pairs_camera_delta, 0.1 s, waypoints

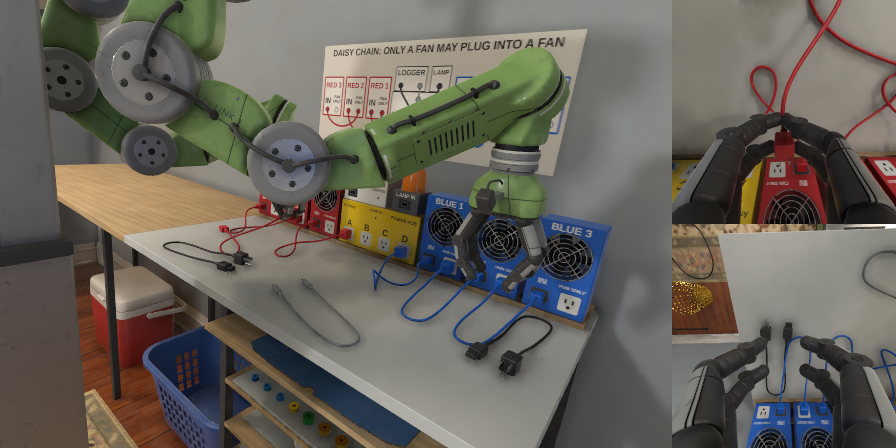R 230 71 560, -3 95 32, -75 -23 62, 36, tips 18 -26 146, 18 26 147, -18 26 147, -18 -26 146. L -127 -30 1019, 3 92 40, -73 -25 64, 0, tips 18 2 146, 18 -8 147, -18 -16 146, -18 17 146. Base. Camera 344, 9 -96 -26

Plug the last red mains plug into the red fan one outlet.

R: position x=-1 y=-1 z=+0 rotation rx=+0.4 ry=+0.1 rz=+0.0 grip=+1 thumb thumb_x=+0 thumb_y=-1 thumb_z=+0 index index_x=+0 index_y=+0 index_z=+0 middle middle_x=+0 middle_y=+0 middle_z=+0 ring ring_x=+0 ring_y=+0 ring_z=+0 | L: position x=+33 y=+29 z=+31 rotation rx=-0.8 ry=+2.7 rz=+0.2 thumb thumb_x=+0 thumb_y=-28 thumb_z=-20 index index_x=+0 index_y=+41 index_z=-30 middle middle_x=+0 middle_y=+41 middle_z=-26 ring ring_x=+0 ring_y=-40 ring_z=-25 | base forward=+0 left=+0 turn_left=+0.0
